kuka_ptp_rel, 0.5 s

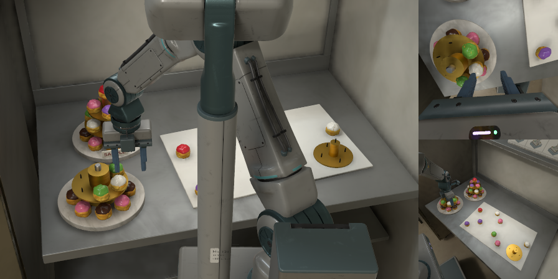R joints -36 30 12 107 -9 44 46, 405 348 127, 0 0 -100, 11 -99 0, 52. Torso joints 537. Camera -719 163 1068, 79 0 -61, 0 -100 1

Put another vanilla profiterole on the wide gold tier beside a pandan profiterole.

PTP_REL {A1 13.72, A2 -0.90, A3 -0.77, A4 3.90, A5 0.22, A6 -2.94, A7 -16.42}
